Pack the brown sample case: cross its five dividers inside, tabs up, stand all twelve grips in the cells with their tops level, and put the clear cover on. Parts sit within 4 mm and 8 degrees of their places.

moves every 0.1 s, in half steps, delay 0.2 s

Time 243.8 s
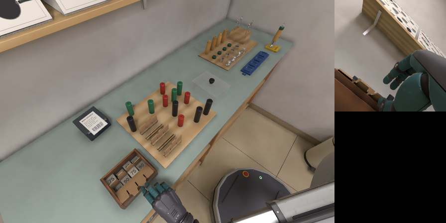C554 R481646273440548563461413529024t515528622i524567623m506567623r491531578l482532570e547635243

R490512516t500504500m500496500
R481522525t500505500i500498501m500495500
R481522525t500505500m500495500
R485514518t500505500i500496500m500494500
R492506510t500505500i500494499m500495500
Ri500493499m500494500
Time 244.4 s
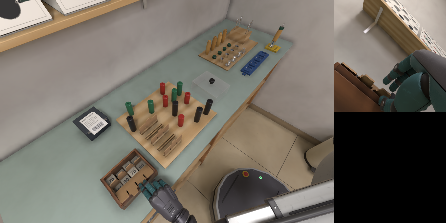C554 R478649277440548564461413529017t515532622i524566623m506562623r491531578l482532570e544638245

Rt500504500i500496499m500494500
Rt500504500m500494500
Rt500504500i500497500
Rt500501500i500495499m500499500
Rt500500499m500500499
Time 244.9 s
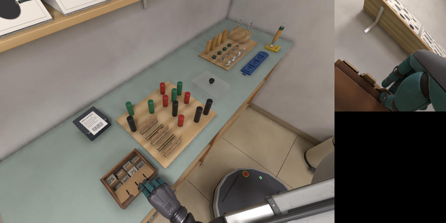C554 R478650278440548563461413529004t515538622i524559622m506554623r491531578l482532570e544639246

Ri500495499
Rt500509497i499498499m500494497r500500499
Rt502521491i498493497m499488494r500499496l500500498
Rt503526487i497491496m499486493r500496494l501499497
Rt503524488i498489496m499486493r500496493
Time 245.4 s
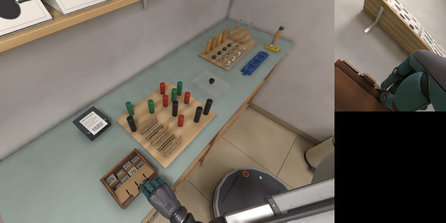C554 R478650278440548563461413529001t515538622i524554621m506554623r491531578l482532570e543639246

Rr500496493
Rr500498494
Rt503523489
Rr500499496
hold
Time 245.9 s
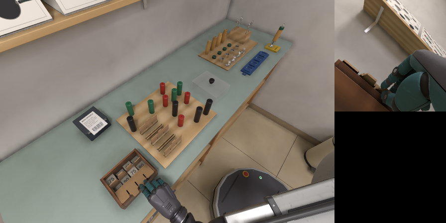C554 R478650278440548563461413529000t515541622i524554621m505553623r492527571l482531565e543639246

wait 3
R499478504498500499500
R498454506495500496500
R497440509485500489500
R494440513475500479500
R490448516470498475500
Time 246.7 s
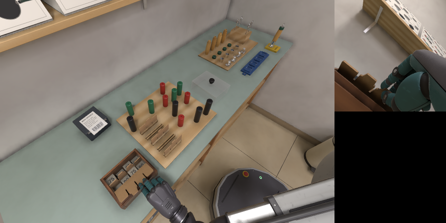C554 R477644278441551562459414532000t515541622i524554621m505553623r492527571l482530565e544635246

R489460515470496475500
R488470517470498475500
R487478519470498475500
R487482519470498475500
R487482521470498475500
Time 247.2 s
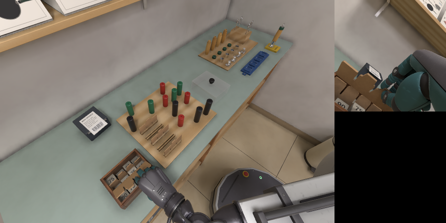C554 R475634281456579542440439552000t515541622i524554621m505553623r492527571l482530565e540607253

R485484520470496475500
R484488522470496475500
R482490521470498475500
R482492523469498475500
R482494523469498475500
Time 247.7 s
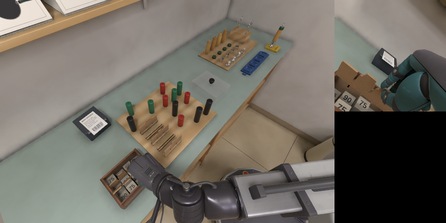C554 R472632285472594520429466562000t515541622i524554621m505553623r492527571l482530565e534594261

R484496522472498476500
R486498516477498480500
R489498513484498486500
R495498509492498493500
hold
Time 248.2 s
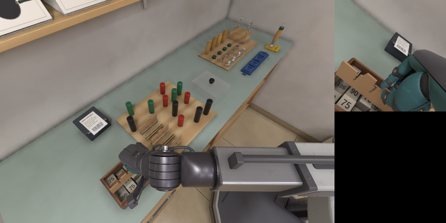C554 R468631288492600496424497565000t515541622i524554621m505553623r492527571l482530565e522583273

hold
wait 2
R499506504
R499512504497500501500
R499518504
R501520503
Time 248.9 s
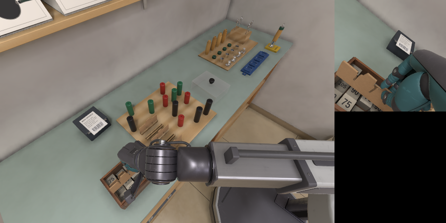C554 R468631289494600494424499565000t515541622i524554621m505553623r492527571l482530565e520583276

R503520505
R504518508
R503516505503500499500
R498516499506500496500
R493518496509500492500
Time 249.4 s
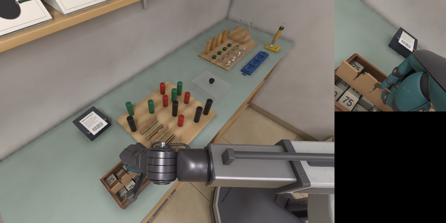C554 R468636289494600493424499565000t515541622i524554621m505553623r492527571l482530565e520587276

R492520493510500491500
R495522496
R498520499
R499512502
hold
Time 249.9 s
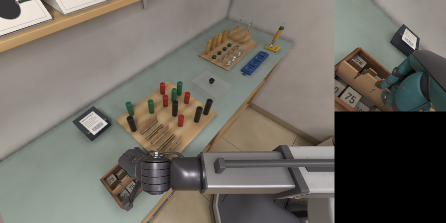C554 R467642288499600499424500565000t515541622i524554621m505553623r492527571l482530565e517591273

R501500504
hold
R501502503
R501516503
R499530502501498498500
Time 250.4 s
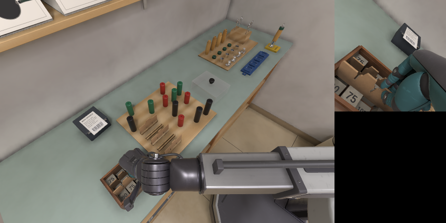C554 R467643288499600499424500565000t515541622i524554621m505553623r492527571l482530565e516592273

R499534502
R499530502500500500500
R501518503
hold
hold
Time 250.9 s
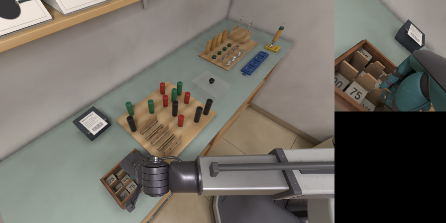C554 R467650288500600500424500565000t515541622i524554621m505553623r492527571l482530565e516598273

hold
Rt501512495i499495498m500493497r500500499l501500501
R499502502500502500500t501500500i500501500m500501500r500500499l500500499
Rt500499500r499500500l500500501
Rr499500500l500500501
Rt500499500i500500501m500501500r500500499l500500501
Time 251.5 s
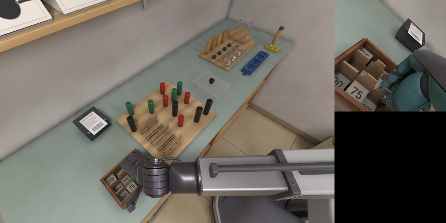C554 R467650288499600500424500565000t515540622i525555621m505554624r492527571l482530564e516598273

Ri500501501r500500499
Rt500496499i500505501m499505499r501500500
Rt500492499i499507501m500507499r500502503l501501502
R501498504t500494500m501506500r500502504l500502504
Rt500497500i499503500r499502503l500502504
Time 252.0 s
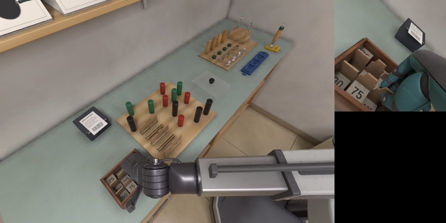C554 R467650288499600500424500565006t515537622i525558622m504557623r492527572l481530565e516598273

Rt500500501
Rr500501501l501501502
R500500500r500501501
Rm501500500r500501501
Rr500501501l500500502
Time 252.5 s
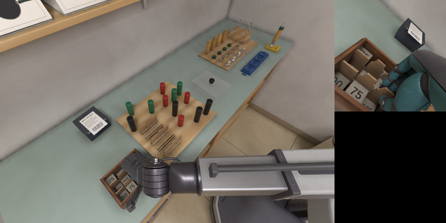C554 R467650288499600500424500565015t515533622i524563622m506562623r492530576l482532569e516598273

Rr500501501
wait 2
R501476503t500497500i500502501m500503500
R503452505
R518432517
R533424532i500501500
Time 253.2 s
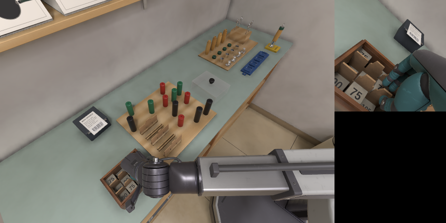C554 R467645288499600500424500565018t515531622i524564623m507564623r492531578l481532571e517594273

R555438550
R571458564
R579480571
R581492574501500498500
R581502574
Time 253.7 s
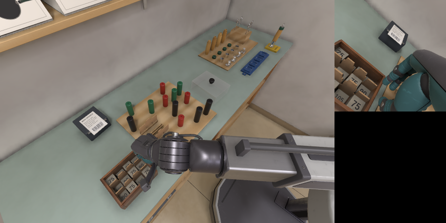C554 R480632299499600500424499565020t515530622i524565623m507565623r492531578l481532571e527584280

R579510571
R574526567
R568540561
R543546540
R520542522
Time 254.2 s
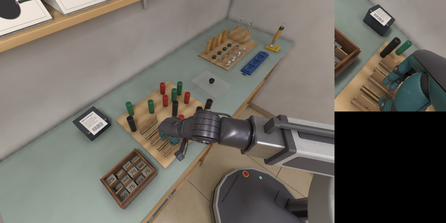C554 R502637318499600500424500565020t515530622i524565623m507565623r492531578l481532571e550587297

R506526508501500498500
hold
hold
hold
R499510502t500505500i500495499m500495500
R497522501500502500500t500506500i500493499m500494500
